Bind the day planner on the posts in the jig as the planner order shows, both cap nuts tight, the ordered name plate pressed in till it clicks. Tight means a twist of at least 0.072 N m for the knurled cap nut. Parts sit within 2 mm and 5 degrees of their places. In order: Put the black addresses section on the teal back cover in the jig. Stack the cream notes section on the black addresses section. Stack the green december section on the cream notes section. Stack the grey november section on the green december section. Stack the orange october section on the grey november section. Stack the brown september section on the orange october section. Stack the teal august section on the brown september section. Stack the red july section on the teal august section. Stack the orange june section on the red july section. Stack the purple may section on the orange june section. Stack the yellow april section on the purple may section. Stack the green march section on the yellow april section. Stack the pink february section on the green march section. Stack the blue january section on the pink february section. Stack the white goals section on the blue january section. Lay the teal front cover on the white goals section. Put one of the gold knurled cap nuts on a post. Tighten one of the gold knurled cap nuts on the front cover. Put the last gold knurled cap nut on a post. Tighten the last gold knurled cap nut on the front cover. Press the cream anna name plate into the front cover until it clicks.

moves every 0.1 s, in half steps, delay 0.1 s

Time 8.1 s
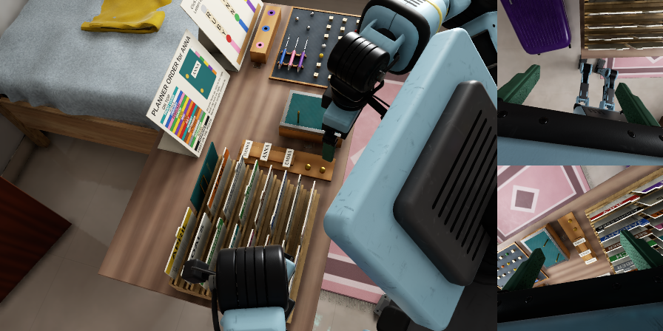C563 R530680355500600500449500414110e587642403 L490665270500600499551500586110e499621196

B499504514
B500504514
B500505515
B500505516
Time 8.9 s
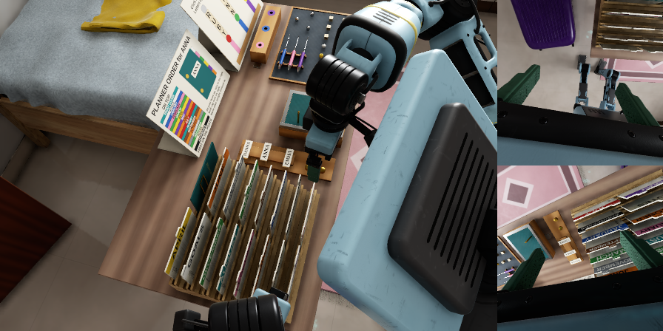C563 R521680345500600500457500410110e574642398 L489665257500600499543500590110e505621184

B500505518
B500505517
B500505517
B499505517
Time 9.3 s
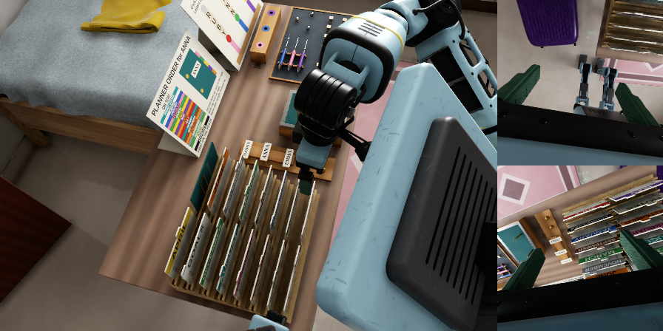C563 R516680339500600500461500408110e566642395 L489665249500600499538500592110e508621177

B499504517
B500504516
B500504514
B500504513
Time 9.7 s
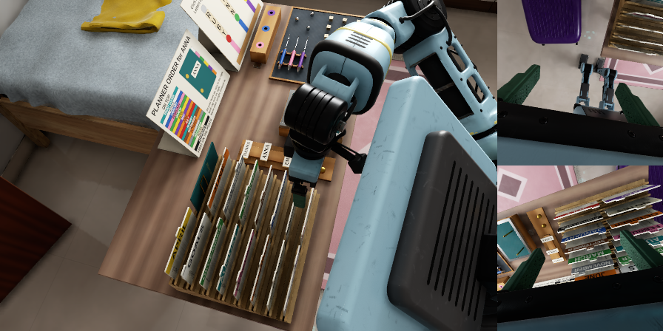C563 R512680333499600500466500406110e559642391 L490665242500600499534500594110e512621171

B500504512
B500503512
B499503510
B499502508
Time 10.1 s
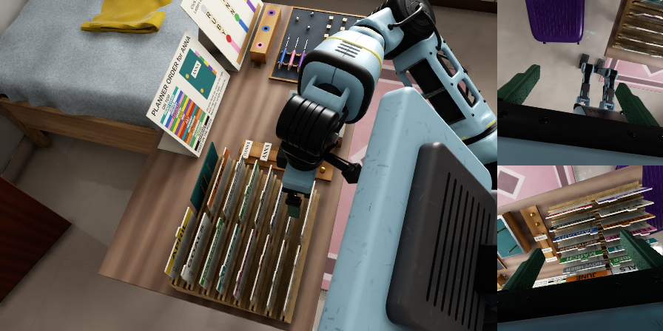C563 R509680328500600500470500405110e554642388 L490665237501600499530500595110e515621166

B500502506
B500501505
B500501504
hold
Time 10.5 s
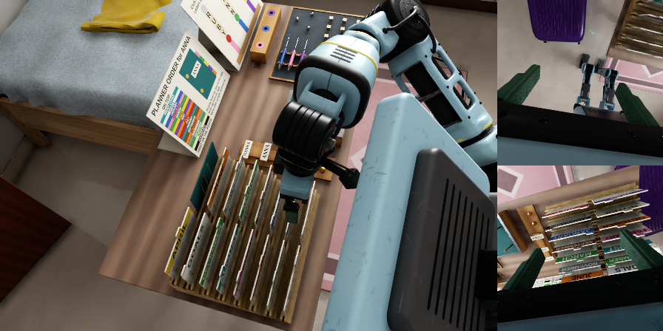C563 R508680326500600500471500404110e551642387 L490665234501600499529500596110e517621164

hold
hold
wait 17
R500500503497506500500
R500498506494516500500e504512510
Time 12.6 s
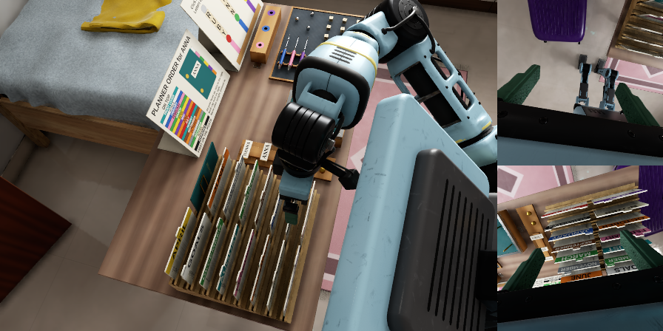C563 R507680326500600500471500404110e551642386 L490665234501600499528500596110e518621163

R498498510492526500500
R498498515489536500500e509528522
R498496521485546498500e515538530
R499498528482554495500e519540532
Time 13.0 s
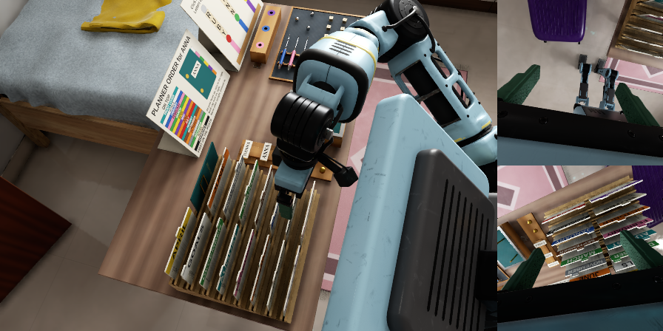C563 R507679328499600494454495411110e552645389 L490665234501600499528500596110e518621163

R500498533480560494500e523544533
R500498535479564492500e526548533
R500498541480568491500e530546532
R503498544481570488500e534544531
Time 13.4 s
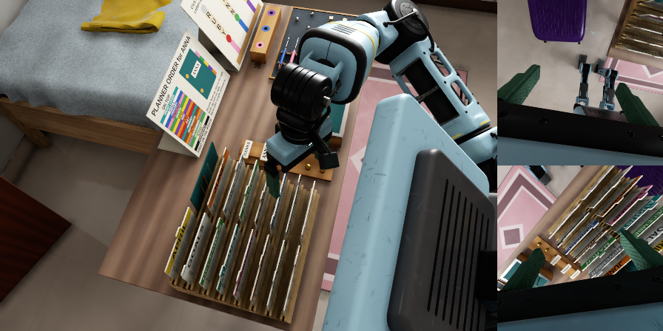C563 R507679335498598480421486440110e557655396 L490665234501600499528500596110e518621163

R504500545479570487500e539544530
R506502544482566487500e536536524
R507502543485560487500e536532521
R506500538486552485500e533528518
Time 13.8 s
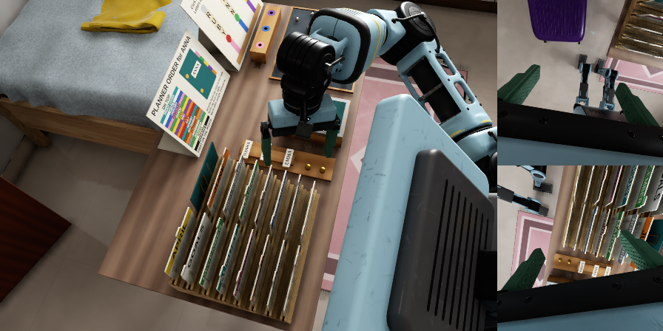C563 R508679344493595469401489489110e565663403 L490665234501600499528500596110e518621163

R506502533488542487500e525522512
R505502526492532491500e518514508
R504500516495522494500e514512506
R503500509497512497500
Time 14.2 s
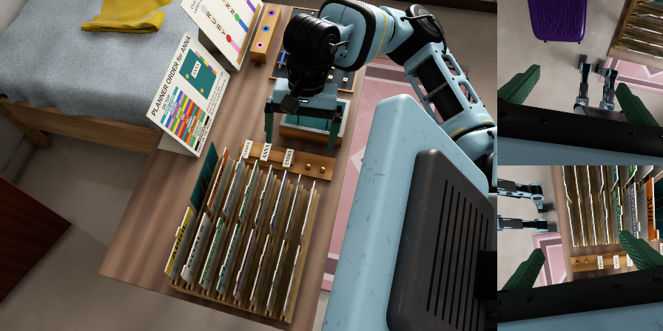C563 R509679351490592463403499522110e570668406 L490665234501600499528500596110e518621163

hold
hold
hold
R499516499500498500460
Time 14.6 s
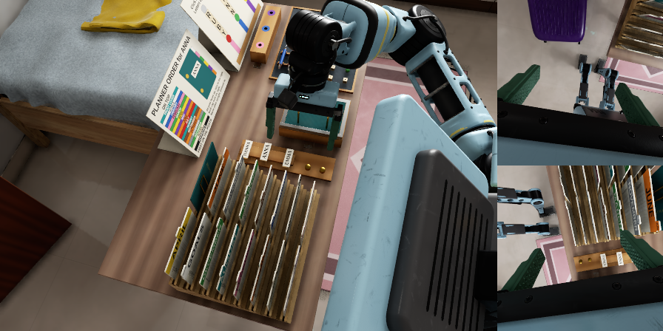C563 R509679353489592462404500528110e571669406 L490665234501600499528500596110e518621163

R499538499500498500460
R500570500500500500460
R500596500500500500460
R500610500500500500460
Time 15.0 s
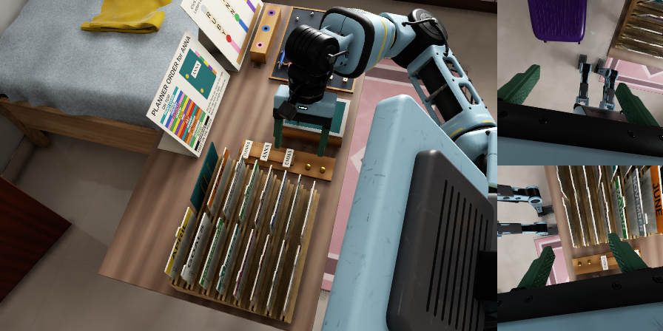C563 R509690352490592463404500527072e573672407 L490665234501600499528500596110e518621163

R500608500500500500460
R500596500500500500472e528526507
R500580500
R500554500
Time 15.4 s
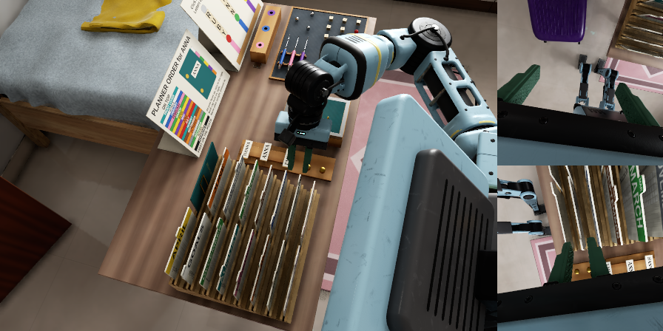C563 R509712352490592463404500527022e579680409 L490665234500600499528500596110e518621163

R500532500
hold
hold
R500500500
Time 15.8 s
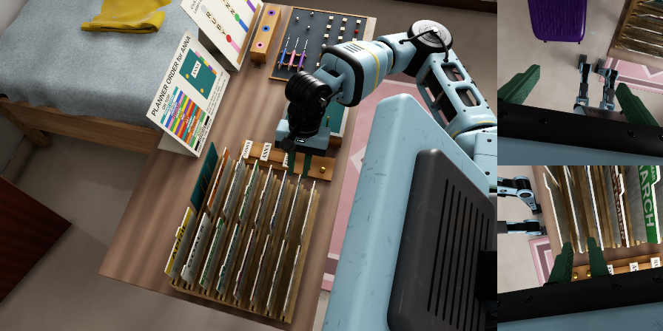C563 R509718352490592463404500527022e580683409 L490665234501600499528500596110e518621163

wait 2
R501508501
R501518501
R504530502499502501500
R506542503
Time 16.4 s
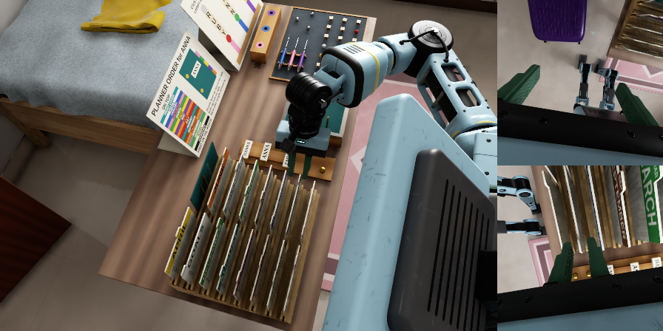C563 R510720352490592463404500527022e581683409 L490665234501600499528500596110e518621163

R503546503500502500500
R501544501
R500534500
R500522500
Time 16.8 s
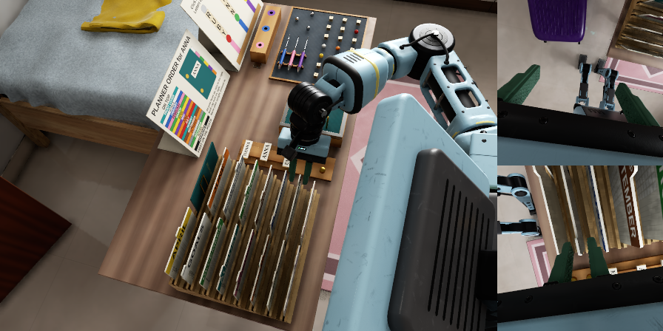C563 R510729353489592462404500528022e583686409 L490665234501600499528500596110e518621163

R500510500
hold
hold
R500500500501500501478
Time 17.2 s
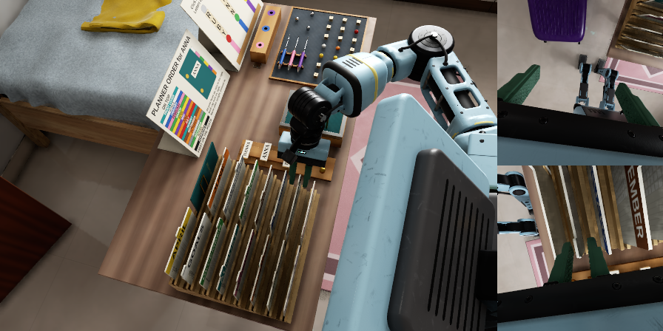C563 R510732353489592462404500528022e584687409 L490665234501600499528500596110e518621163

hold
hold
hold
R500496500
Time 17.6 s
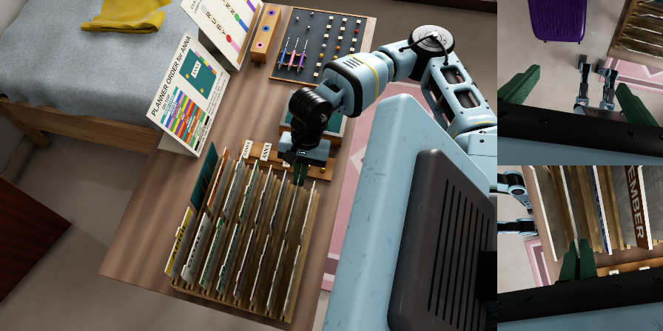C563 R510732353489592463404499528003e584687409 L490665234501600499528500596110e518621163

R500484500
R500468500
R500446500
R500430500
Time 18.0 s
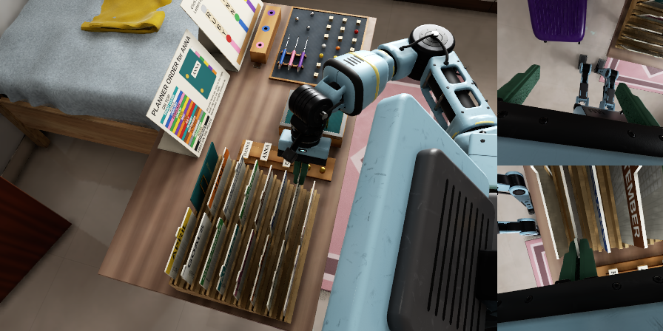C563 R510729353489592463404499528003e584686409 L490665234501600499528500596110e518621163

R500438500e492476500
R499458499
R499478499
hold
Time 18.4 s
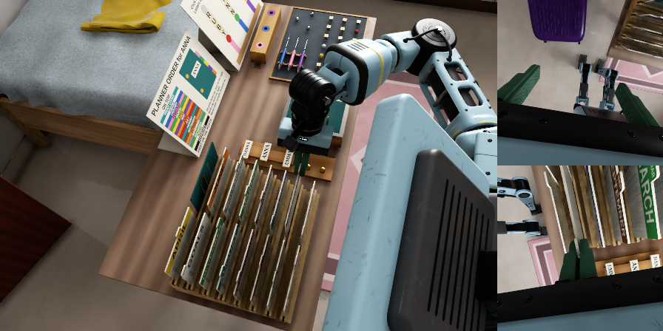C563 R510716353488592463404499528003e582682409 L490665234501600499528500596110e518621163

hold
hold
R503484503496502498500
R503464506493506496500
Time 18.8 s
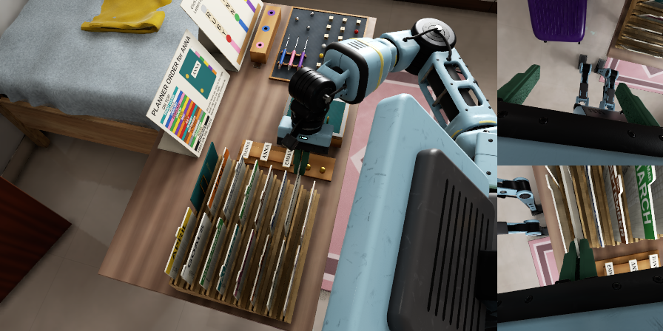C563 R510715353489592463404500528003e582682409 L490665234501600499528500596110e518621163

R507436513488512493500
R512418519479520489500
R520426530469528485500
R527452543462534480500
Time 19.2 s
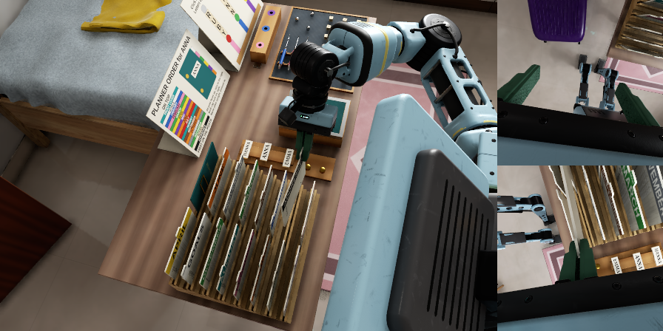C563 R512701356489588453408510539003e584679409 L490665234501600499528500596110e518621163

R533490559457538477500
R537518569454540474500
R538534576453542473500
R538536576454544474500
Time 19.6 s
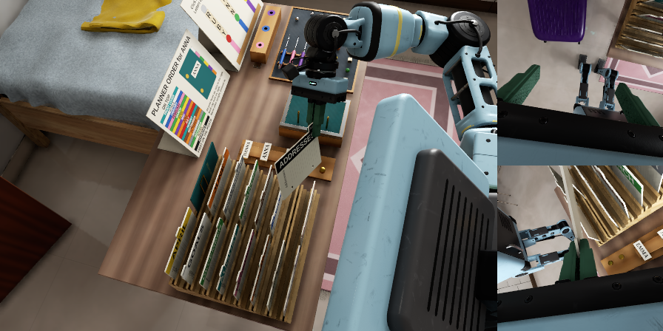C563 R520700369487571431426540555003e599680410 L490665234501600499528500596110e518621163

R538538579454544474500
R537536580453544476500
R537538580453544476500
R535536582454544474500
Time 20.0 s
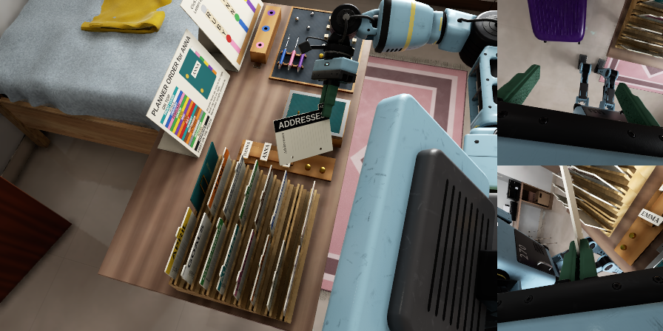C563 R528708386473547416456571554003e614679408 L490665234501600499528500596110e518621163

R535534582454542474500
R535532585454542474500
R535528585456542476500
R534526580458538479500
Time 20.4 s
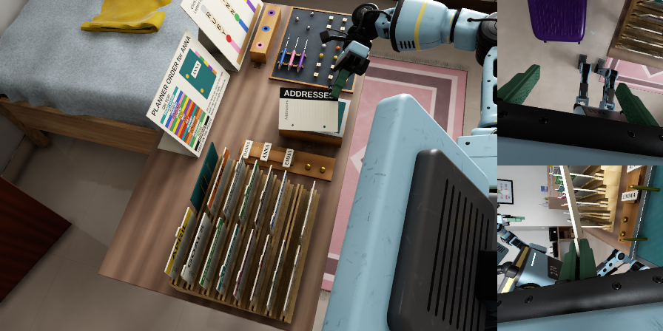C563 R535715404452525416487593535003e620677407 L490665234501600499528500596110e518621163

R528528565467530482500
R517532544476520486500
R509528522489510494500
R503520506496504498500
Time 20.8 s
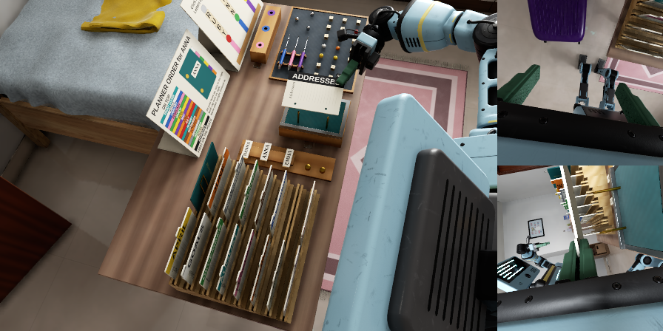C563 R540721416438514423504599515003e620679407 L490665234500600499528500596110e518621163

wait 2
R500500500
hold
R500502500
R503504497
